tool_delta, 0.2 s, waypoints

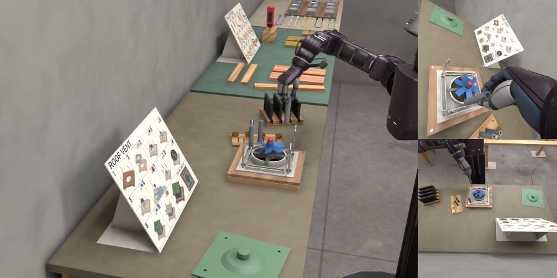R 296 695 1817, 2 100 1, -85 2 -52, 9, tips 11 26 106, 17 48 105, 3 48 106, -8 34 56, -18 33 50. Base. Camera 951, 1 43 90, 100 -2 0

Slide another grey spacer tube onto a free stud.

R548532489501500494491t502518494i500489496m500494497r500500500l500500500 B500500500
